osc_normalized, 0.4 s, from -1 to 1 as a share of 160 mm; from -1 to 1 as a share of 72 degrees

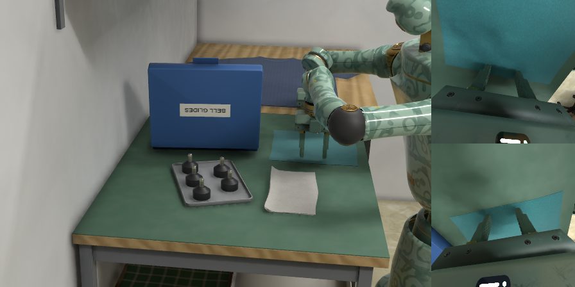R 428 -186 25, -1 -1 -100, -98 19 1, 52. L 466 25 25, -1 0 -100, -98 19 1, 52. Base. Camera 830 1767 747, -5 -93 -37, -100 4 2

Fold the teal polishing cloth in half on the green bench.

[-0.005, 0.002, -0.089, -0.002, -0.006, 0.000, 0.27, -0.002, 0.000, -0.088, -0.005, -0.002, 0.000, 0.27, 0.000, 0.000, 0.000]
